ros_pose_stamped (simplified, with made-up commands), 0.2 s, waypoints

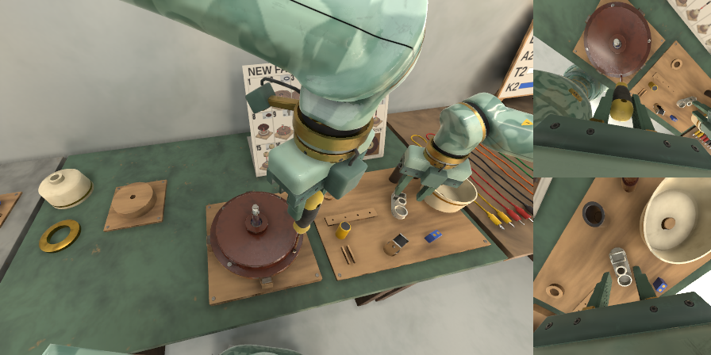R 509 -311 64, 1 0 -100, -30 -95 0, 39. L 338 -32 234, 3 2 -100, 68 -73 0, 31. Base. Head 6 50. Camera 162 7 496, 64 6 -77, 10 -100 0
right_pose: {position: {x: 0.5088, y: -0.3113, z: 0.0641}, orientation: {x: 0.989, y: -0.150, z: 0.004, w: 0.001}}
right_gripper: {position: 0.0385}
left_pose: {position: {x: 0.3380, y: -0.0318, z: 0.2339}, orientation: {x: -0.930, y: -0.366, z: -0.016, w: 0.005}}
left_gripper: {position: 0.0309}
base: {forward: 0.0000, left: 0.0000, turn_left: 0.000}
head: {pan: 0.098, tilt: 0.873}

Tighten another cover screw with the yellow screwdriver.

right_pose: {position: {x: 0.5087, y: -0.3111, z: 0.0641}, orientation: {x: 0.989, y: -0.150, z: 0.004, w: 0.001}}
left_pose: {position: {x: 0.3380, y: -0.0322, z: 0.2295}, orientation: {x: -0.933, y: -0.360, z: -0.016, w: 0.007}}
left_gripper: {position: 0.0215}
head: {pan: 0.100, tilt: 0.874}
